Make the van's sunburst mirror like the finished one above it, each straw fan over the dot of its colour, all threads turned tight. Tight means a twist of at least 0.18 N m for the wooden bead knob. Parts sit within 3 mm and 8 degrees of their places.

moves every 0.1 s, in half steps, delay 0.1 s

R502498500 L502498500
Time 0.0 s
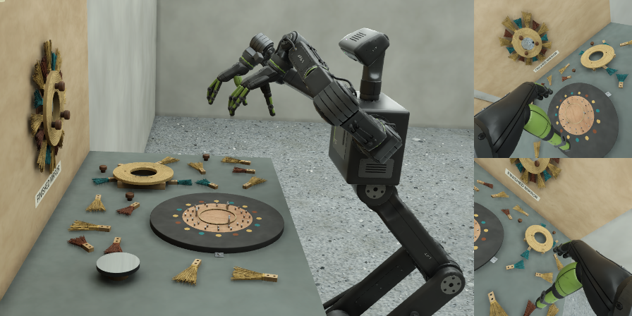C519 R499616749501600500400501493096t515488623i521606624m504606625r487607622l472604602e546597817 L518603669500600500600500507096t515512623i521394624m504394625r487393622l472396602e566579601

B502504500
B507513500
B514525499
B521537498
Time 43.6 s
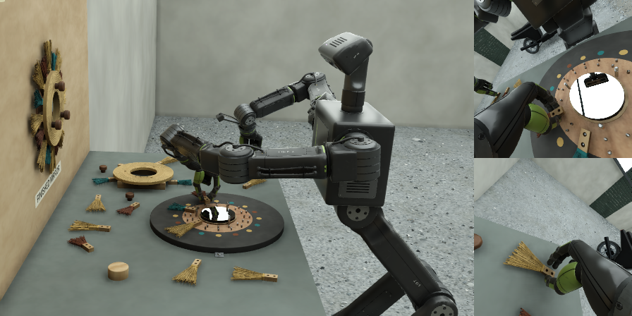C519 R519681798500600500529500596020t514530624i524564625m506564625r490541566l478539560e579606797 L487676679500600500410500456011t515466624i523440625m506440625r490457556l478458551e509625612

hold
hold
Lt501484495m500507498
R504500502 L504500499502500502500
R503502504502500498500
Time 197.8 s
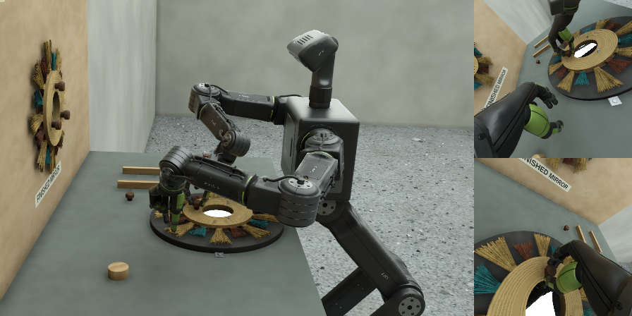C519 R482671656500600500409500542019t516531623i523564625m507566626r490543556l478542551e481607715 L468662598500600501532501405034t515478625i524429625m506429625r490460566l479461560e541621543

R502500500500494500500t499500500i500499500m501500500
R502502502500486498500t500497500i500502500m501502500e501482508
R504502503500472498500t500496500i500504500m500504500e502472516
R504502503500446500500t500494500i500506500m499505500r500499502l500499501
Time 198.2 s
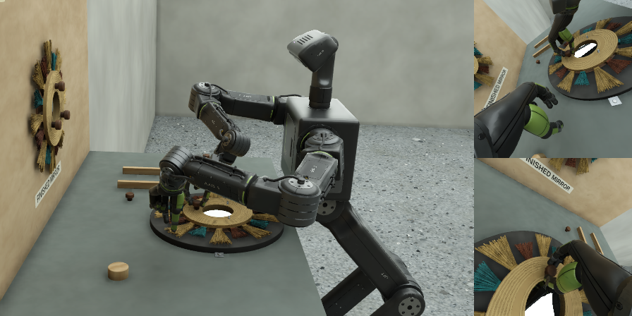C519 R482671656501600500406501535023t516529624i523566625m507568626r490543556l478542550e481603717 L469662598500600501532501405034t515478625i524429625m506429625r490460566l479461560e541620543

R501500504500412500500t499494500i500506500m499504499r500496504l501498505
R499498506500390500500i501503500r500499505l500499504
R501498508500384500500m500500499r500499503l501498504
R501498506500388502500m500499500r500501505l500499504
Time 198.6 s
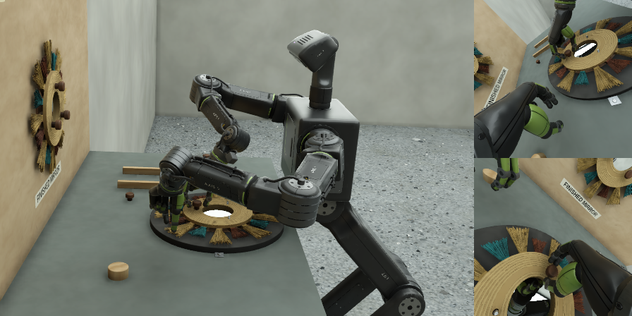C519 R482672657501600500409501459034t515523624i524572625m506572625r490541560l478540555e481602737 L468662598500600501533501405034t515478625i524429625m506429625r490460566l479461560e541621543

R499498504500398502500l501499504e517496587
R500498502500408500500l500500504
R500496502498420500500r500500502
R500496502498432500500t500500501
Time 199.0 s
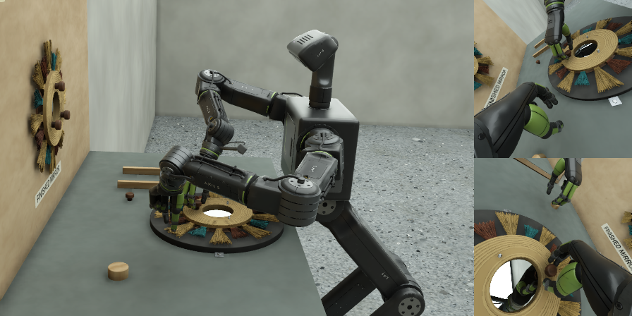C519 R482672657500600501450501413034t515523624i524572625m506571625r490541564l478539559e484601751 L468662598500600501533501405034t515478625i524429625m506429625r490460566l479461560e541620543

R497498504500440500500r500499501
R498498502500440500500r500499501
R500496500498438500500e494540503
R500496500498436500500e489568505
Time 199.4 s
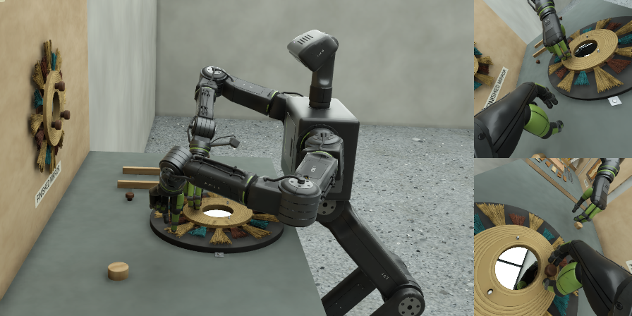C519 R481672657500600500494500400034t515523625i524572625m506571625r490540566l478539560e484602753 L469662598500600501533501405034t515478625i524429625m506429625r490460566l479461560e541620543

R501500504500436500500
R501500504500430500500
R502498500500416500500
R502498498500402500500
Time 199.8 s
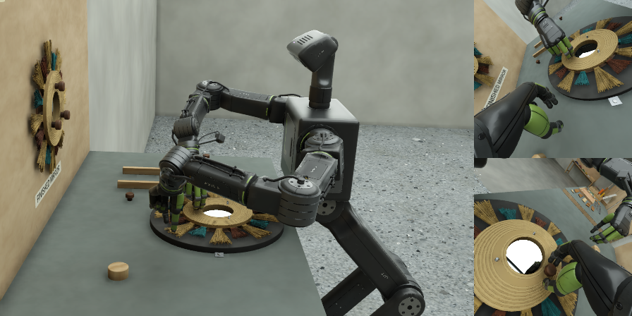C519 R481672657501600500543500410034t515523625i524572625m506571625r490540566l478539560e482616748 L468662598500600501532501405034t515478625i524429625m506429625r490460566l479461560e541621543

R502498500500390502500e482522407
R502500500500384502500
R502498500502382502500
R502498500502384502500e503494387
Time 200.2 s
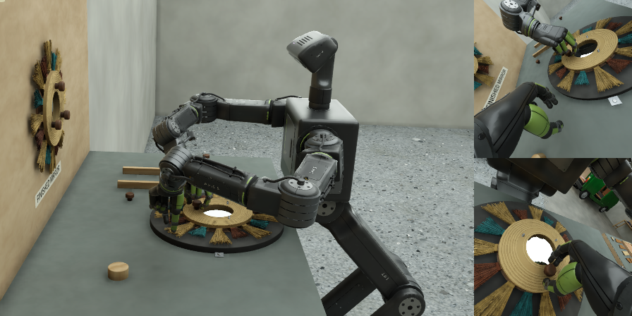C519 R481672656501600499595499469034t515523625i524572625m506571625r490540566l478539560e479620728 L468662598500600501533501405034t515478625i524429625m506429625r490460566l479461560e541621543

R502498502502402502500
R500498502502426502500
R499500504502458502500
hold
